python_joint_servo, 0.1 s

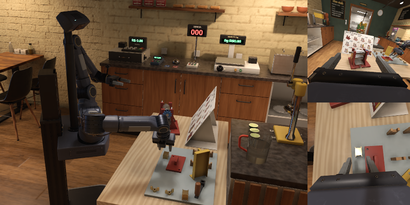R joints 90 52 85 91 135 -71 -68, 426 -432 93, 25 43 -87, 87 -49 1, 46. L joints 47 -17 -2 150 84 73 38, 326 202 267, 82 -57 -7, -56 -82 11, 110. Torso joints 482. Base. Camera -22 -1740 886, 26 90 -36, 96 -27 3
right.servo_j([1.573, 0.907, 1.476, 1.588, 2.364, -1.242, -1.184])
right.gripper.move(0.046)
left.servo_j([0.818, -0.297, -0.041, 2.620, 1.466, 1.273, 0.672])
left.gripper.move(0.110)
torso.move(0.482)
base.move(0.000, 0.000, 0.000)

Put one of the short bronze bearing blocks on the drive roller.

right.servo_j([1.569, 0.914, 1.469, 1.580, 2.360, -1.246, -1.189])
